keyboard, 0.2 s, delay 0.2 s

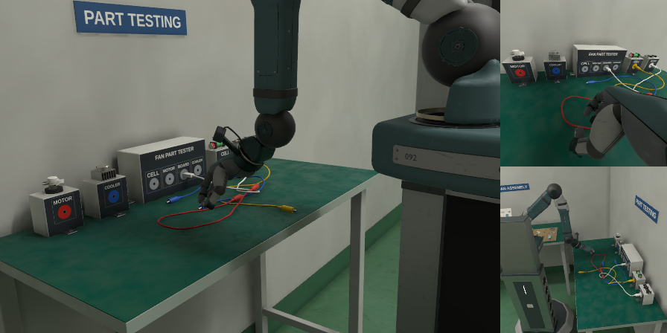R -111 296 883, -52 82 -22, -29 7 95, 15, tips 17 26 107, 17 68 108, 6 43 74. Base. Camera 1148, -1 24 97, 100 3 0

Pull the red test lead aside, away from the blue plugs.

> d3 f3 w1 x1
